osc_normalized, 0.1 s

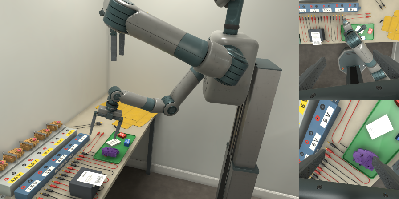R 646 -21 127, 25 7 -97, -92 -30 -26, 128. L 568 -15 592, 0 0 -100, 0 -100 0, 128. Base. Camera 247 1161 860, 11 -92 -38, -99 -15 7

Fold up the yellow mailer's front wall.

[0.000, 0.000, 0.000, 0.000, 0.000, 0.000, -1.00, 0.000, 0.000, 0.000, 0.000, 0.000, 0.000, -1.00, 0.081, -0.154, -0.095]
